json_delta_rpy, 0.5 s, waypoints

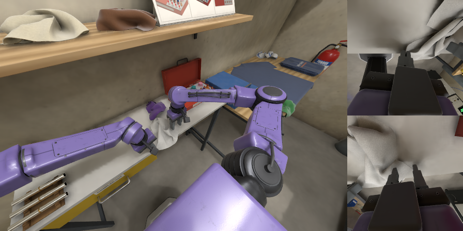R 421 -307 28, 0 5 -100, 0 -100 -5, 40. L 387 -133 29, 0 -31 -95, 0 -95 31, 2. Base. Head -38 48. Camera 112 -49 556, 53 -41 -74, -62 -79 0

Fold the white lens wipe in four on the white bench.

{"right": {"position": {"x": -1.2, "y": -7.6, "z": -9.9}, "rotation": {"roll": 1.1, "pitch": 0.2, "yaw": -4.0}}, "left": {"position": {"x": 0.2, "y": -0.1, "z": -0.1}, "grip": 0.00}, "base": {"forward": -0.1, "left": 0.0, "turn_left": 0.0}}
